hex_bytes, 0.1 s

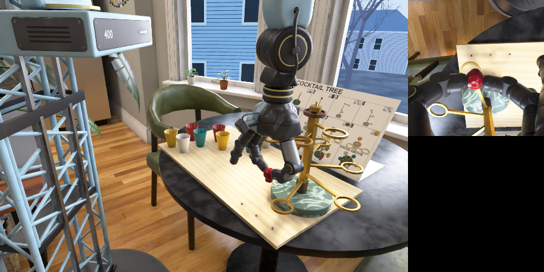R 150 330 523, 0 100 0, -48 0 88, 19, tips 0 -24 158, 30 98 175, 0 19 160, -30 95 176. Base. Camera 513, 0 41 91, 100 1 0

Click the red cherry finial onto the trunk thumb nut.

7798366F57E380A7E8F8D800800800800800800800800800800800800800800800
